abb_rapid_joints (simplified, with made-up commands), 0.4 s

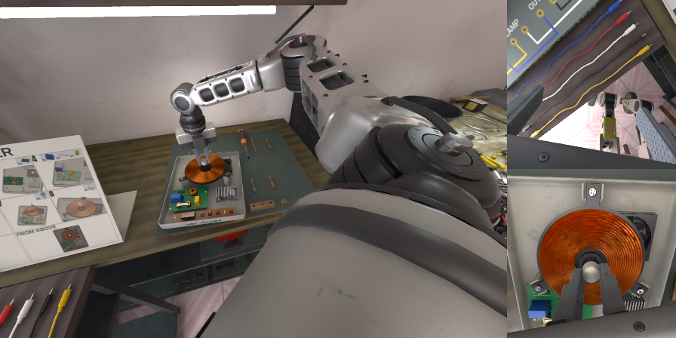R joints 100 50 -116 87 98 -73 -117, 491 -300 904, 0 0 -100, -49 -87 0, 18. L joints -29 129 35 107 122 -80 35, 403 295 1081, 0 0 -100, 0 -100 0, 110. Torso joints 413. Base. Head -52 45. Camera 90 -64 1289, 44 -56 -71, -79 -62 0
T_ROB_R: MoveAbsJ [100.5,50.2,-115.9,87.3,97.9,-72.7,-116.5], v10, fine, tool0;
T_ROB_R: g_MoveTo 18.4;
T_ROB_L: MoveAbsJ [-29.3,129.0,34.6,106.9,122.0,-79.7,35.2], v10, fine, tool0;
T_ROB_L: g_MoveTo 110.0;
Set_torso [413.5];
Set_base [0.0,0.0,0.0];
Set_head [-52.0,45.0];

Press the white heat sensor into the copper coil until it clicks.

T_ROB_R: MoveAbsJ [98.2,49.7,-116.1,86.7,96.9,-70.8,-116.3], v50, fine, tool0;
T_ROB_R: g_MoveTo 10.9;
